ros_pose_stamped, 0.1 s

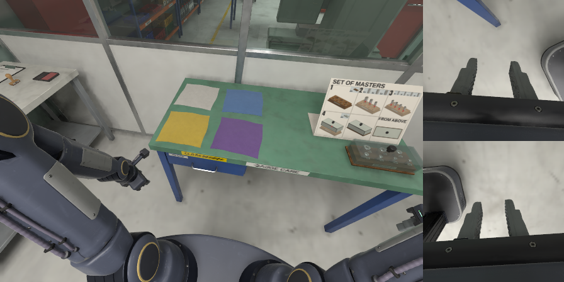R 291 -556 1002, 0 0 -100, -1 -100 0, 31. L 342 348 940, 38 4 -93, -53 -81 -25, 44. Base. Head 10 50. Camera 47 13 1586, 63 11 -77, 17 -98 0
right_pose: {position: {x: 0.2915, y: -0.5556, z: 1.0016}, orientation: {x: -1.000, y: 0.004, z: 0.000, w: 0.001}}
right_gripper: {position: 0.0305}
left_pose: {position: {x: 0.3420, y: 0.3482, z: 0.9398}, orientation: {x: -0.935, y: 0.298, z: -0.176, w: 0.080}}
left_gripper: {position: 0.0440}
base: {forward: 0.0000, left: 0.0000, turn_left: 0.000}
head: {pan: 0.174, tilt: 0.873}

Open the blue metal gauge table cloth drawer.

right_pose: {position: {x: 0.2914, y: -0.5553, z: 1.0018}, orientation: {x: -1.000, y: 0.003, z: 0.000, w: 0.000}}
left_pose: {position: {x: 0.3558, y: 0.3325, z: 0.9270}, orientation: {x: -0.906, y: 0.356, z: -0.210, w: 0.094}}
